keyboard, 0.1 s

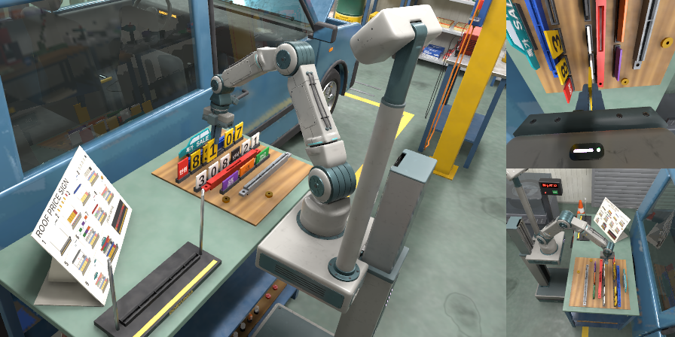R -65 880 1457, -7 99 -11, 84 0 -54, 5. Base. Camera 1905, 5 56 82, 100 -9 0

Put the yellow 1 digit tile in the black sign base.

> a6 s23 x5
